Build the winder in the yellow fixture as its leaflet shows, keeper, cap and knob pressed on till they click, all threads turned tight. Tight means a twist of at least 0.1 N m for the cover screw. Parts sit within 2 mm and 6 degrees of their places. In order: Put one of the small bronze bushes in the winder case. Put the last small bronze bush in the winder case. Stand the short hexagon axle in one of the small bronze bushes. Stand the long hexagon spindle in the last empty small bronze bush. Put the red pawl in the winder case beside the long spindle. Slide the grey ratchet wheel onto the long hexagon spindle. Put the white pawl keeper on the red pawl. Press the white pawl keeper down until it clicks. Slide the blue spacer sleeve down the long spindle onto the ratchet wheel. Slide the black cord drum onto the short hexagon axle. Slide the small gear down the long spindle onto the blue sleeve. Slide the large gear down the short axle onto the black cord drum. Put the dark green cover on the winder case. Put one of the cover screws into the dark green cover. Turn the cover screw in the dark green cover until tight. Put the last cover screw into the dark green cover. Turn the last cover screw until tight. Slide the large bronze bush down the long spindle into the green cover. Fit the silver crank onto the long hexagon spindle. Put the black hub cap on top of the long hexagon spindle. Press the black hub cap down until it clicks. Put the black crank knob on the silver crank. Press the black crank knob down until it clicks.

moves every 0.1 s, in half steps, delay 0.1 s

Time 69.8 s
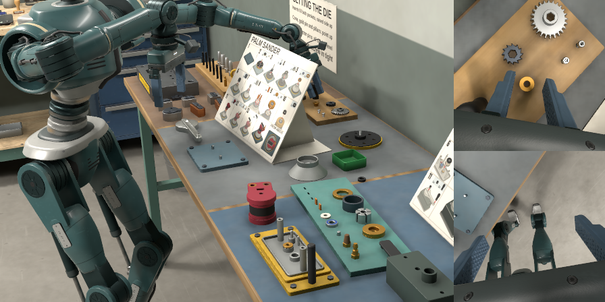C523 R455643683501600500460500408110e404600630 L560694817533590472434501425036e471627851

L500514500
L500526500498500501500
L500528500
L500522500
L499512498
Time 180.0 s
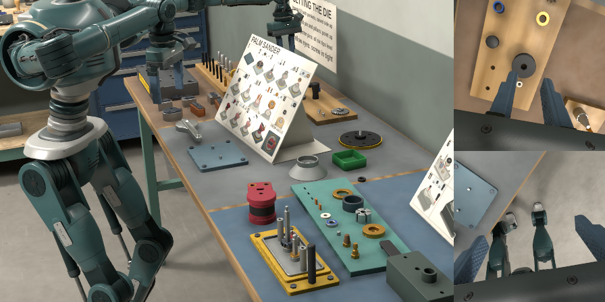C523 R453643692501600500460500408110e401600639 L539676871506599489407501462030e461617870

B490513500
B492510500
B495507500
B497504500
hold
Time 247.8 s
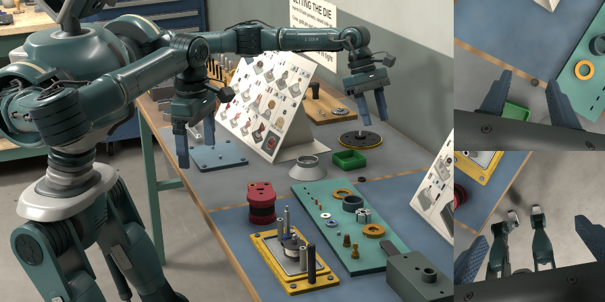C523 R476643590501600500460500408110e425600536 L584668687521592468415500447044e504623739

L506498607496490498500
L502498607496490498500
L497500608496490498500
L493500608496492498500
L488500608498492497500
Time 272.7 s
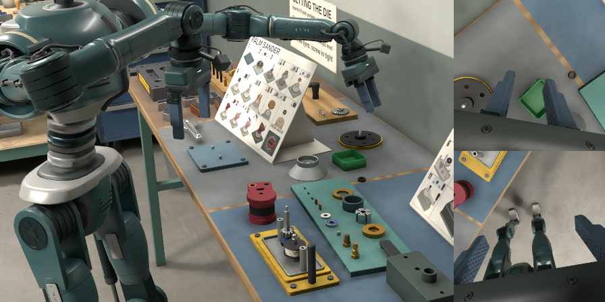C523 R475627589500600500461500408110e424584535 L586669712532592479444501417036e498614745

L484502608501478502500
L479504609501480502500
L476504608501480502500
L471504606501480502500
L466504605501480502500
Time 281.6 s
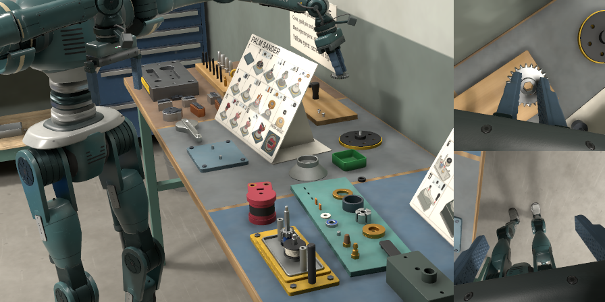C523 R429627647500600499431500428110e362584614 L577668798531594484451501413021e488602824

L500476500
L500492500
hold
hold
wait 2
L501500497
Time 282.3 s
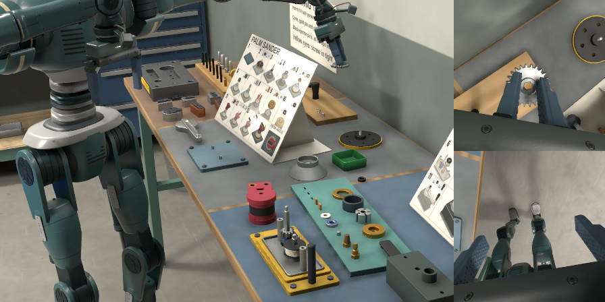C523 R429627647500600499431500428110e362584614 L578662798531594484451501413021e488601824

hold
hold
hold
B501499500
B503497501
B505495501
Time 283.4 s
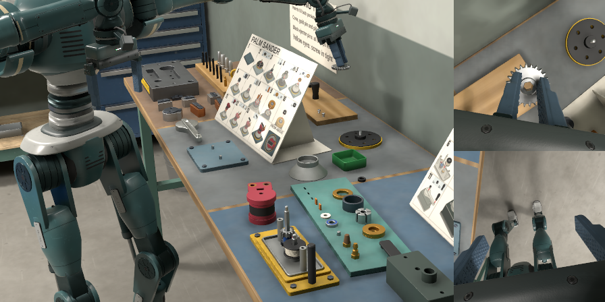C523 R430627640500600499431500427110e363584607 L578662792531594484452501412021e488601818

B521480505
B523477505
B526475505
B528473506
B530472507
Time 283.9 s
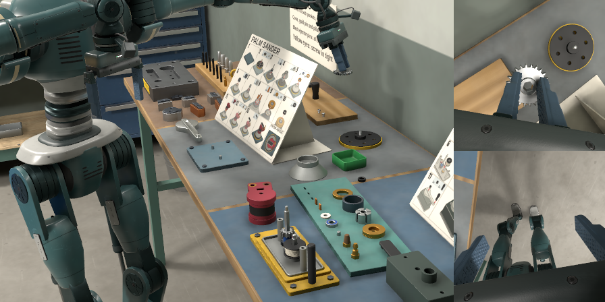C523 R433627622500600499433500426110e368584586 L577662777531594485454501411021e487601799

B532470507
B533468507
B535467507
B536466508
B538464508
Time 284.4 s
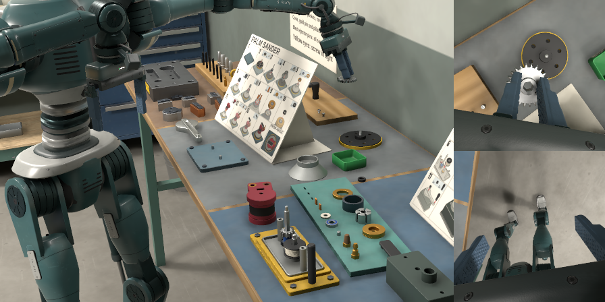C523 R438627599500600499435500424110e374584560 L578662758531594486456501410021e487601777

B539463508
B540462509
B540462509
B541461509
B541461509
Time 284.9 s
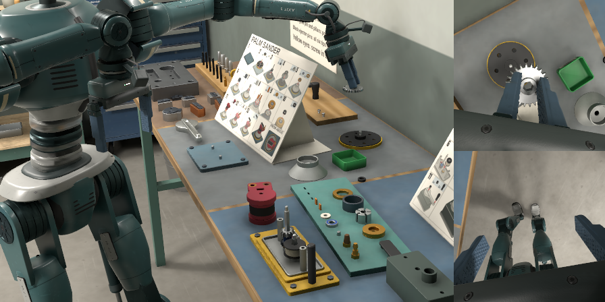C523 R444627571500600500438500422110e381584529 L579662734532594487459501409021e488601750

B542460509
B541461508
B541461508
B541462509
B540462509
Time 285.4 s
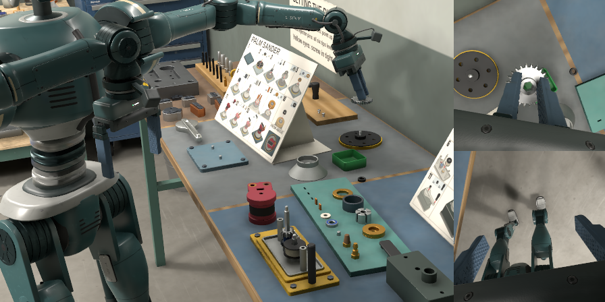C523 R451627545500600499440500420110e388584504 L581662712532594488462501408021e489601727

B539463509
B538463508
B537465508
B536466508
B534468507
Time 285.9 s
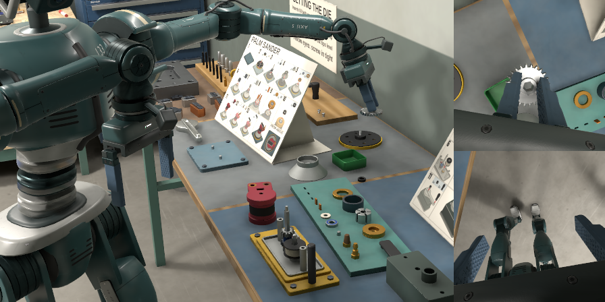C523 R459627517500600500443500418110e398584475 L584662689533594489465501406021e491601702

B532469507
B531471507
B529472506
B527474505
B524477505
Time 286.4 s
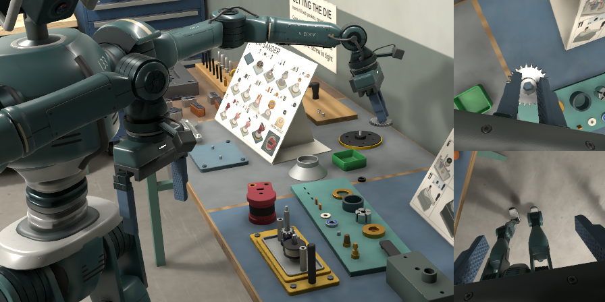C523 R467627495500600500445500417110e407584451 L586662670533594490467501405021e494601680

B522479505
B520481505
B518483504
B515486503
B512488502
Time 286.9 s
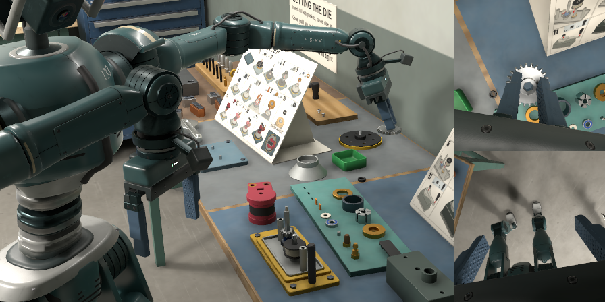C523 R472627479500600500446500416110e413584434 L589662656533594490469501405021e496601664

B509491502
B506494502
B504497501
hold
hold
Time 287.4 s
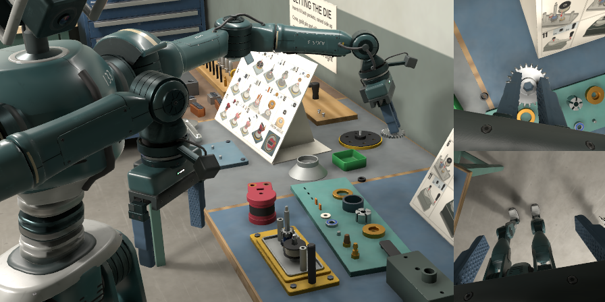C523 R474627475500600500447500415110e415584430 L589662653533594490470501405021e496601660

hold
hold
hold
L486500480500508500500
L470502460500516500500
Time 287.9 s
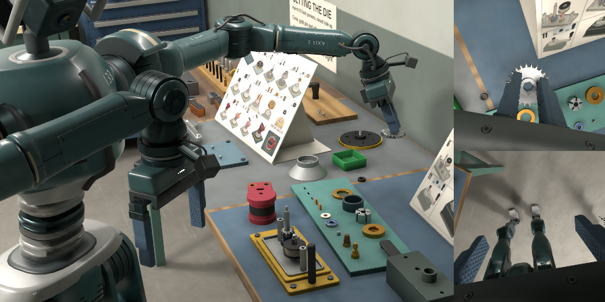C523 R474627475500600500447500415110e415584430 L589662652533594490469501405021e496601660

L454502443500524500500
L442504432500532500500
L437504430498536501500
L435504431498538501500
L437504435501538502500
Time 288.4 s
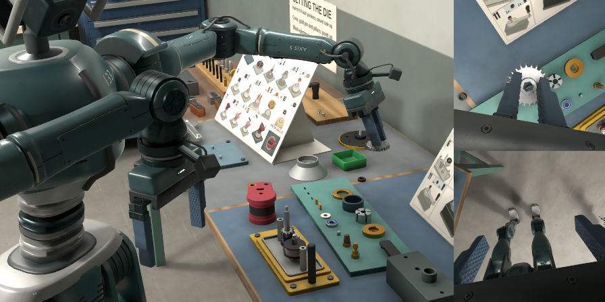C523 R474627475500600500447500415110e415584430 L575663635529594481445501417021e488603666

L439504438501536502500
L438504441498536501500e477512508
L437504442498538501500
L439504445500538500500
L437504446501538502500
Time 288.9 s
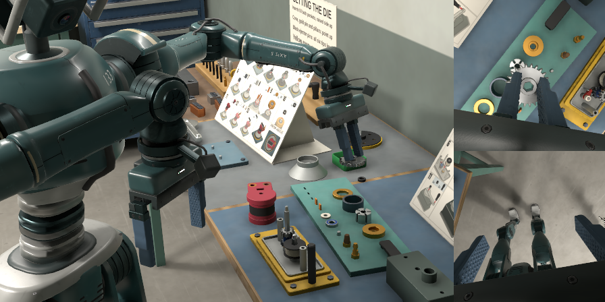C523 R474627475500600500447500415110e415584430 L558664618521594473419501441021e481605669

L436504449501536502500
L436504449500536500500
L435506447498536501500
L436506444498536501500
L437506442500538500500
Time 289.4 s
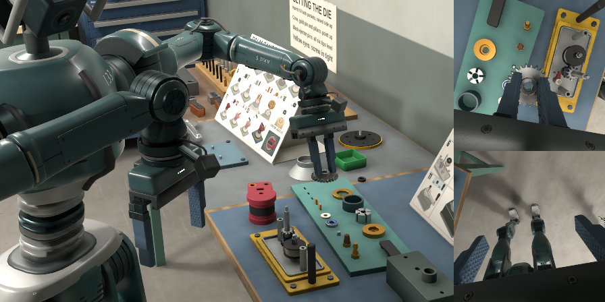C523 R474627475500600500447500415110e415584430 L540666604510594467404500472021e478605670

L436508437501538502500e518500492
L443512429501536502500e535498485
L453516421500534500500e550496474
L466530428498530501500
L480540445498524501500
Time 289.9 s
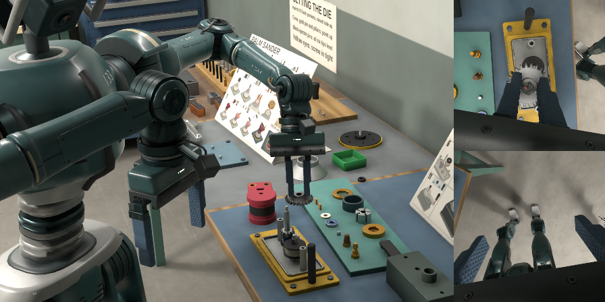C523 R474627475500600500447500415110e415584430 L525670584498594466400500507021e486604667

L490544471500514500500
L498536492
L500522500
hold
hold
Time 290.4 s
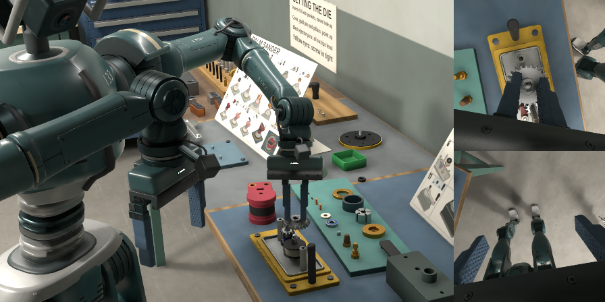C523 R474627475500600500447500415110e415584430 L523679579495594466401500515021e495603662

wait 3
L499498503
hold
hold
L500498500
hold
L500500500
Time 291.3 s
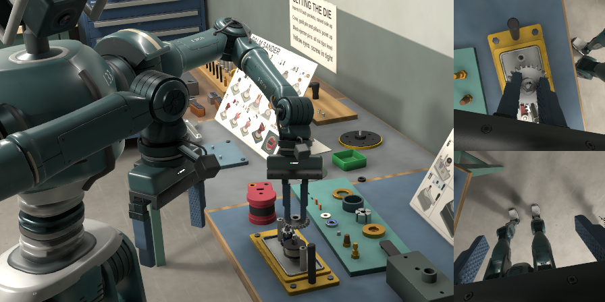C523 R474627475500600500447500415110e415584430 L523678579495594466401500515021e494603662

L500506504
L498514508
L496520509500498500500
L496524509
L499520505
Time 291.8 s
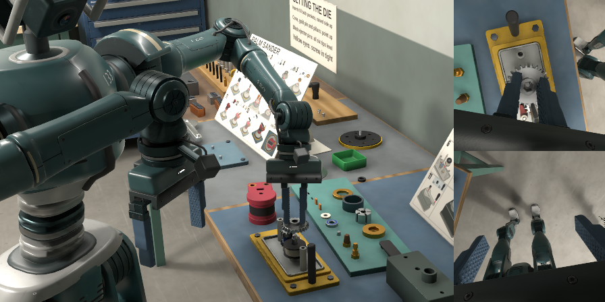C523 R474627475500600500447500415110e415584430 L522683581495594466401500514021e494603662

L500514500
L500506500
L500502500
hold
hold
L498500501
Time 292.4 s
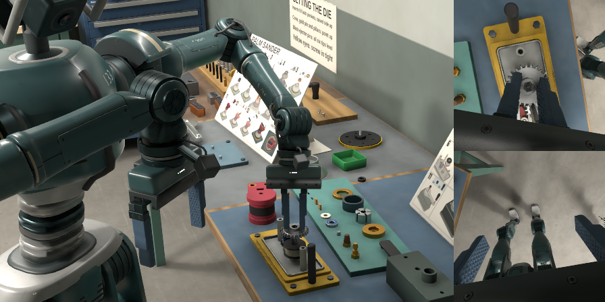C523 R474627475500600500447500415110e415584430 L522685581495594466401500514021e494603662

L497502499498500501500
L499510498
L500518500
L500520500
L501518502
L500510500
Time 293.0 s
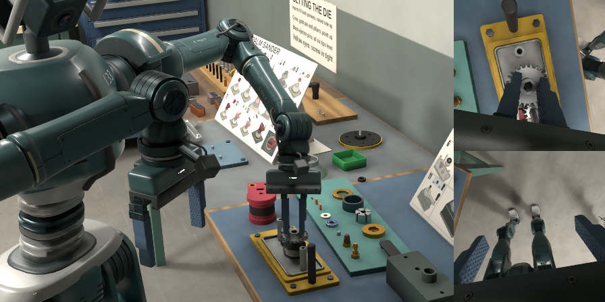C523 R474627475500600500447500415110e415584430 L522688581495594466401499514021e495604661

hold
L500500500
hold
hold
L500506500
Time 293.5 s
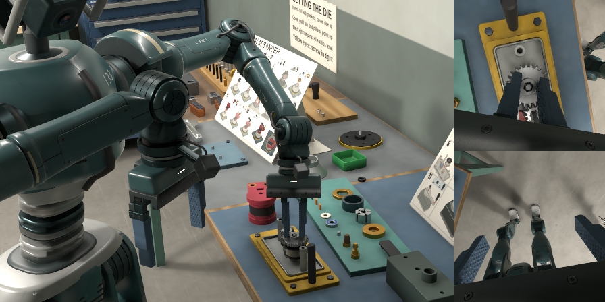C523 R474627475500600500447500415110e415584430 L522690581495594466401499514021e496604661

L500512500
L500510500
hold
hold
L500500500500500500510
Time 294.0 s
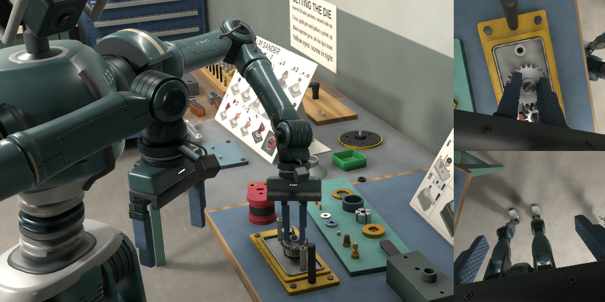C523 R474627475500600500447500415110e415584430 L522692581495594466401500514021e497604660

L500500500500500500507
hold
hold
L500498500
L500488500500494500500
L502476499500488500500
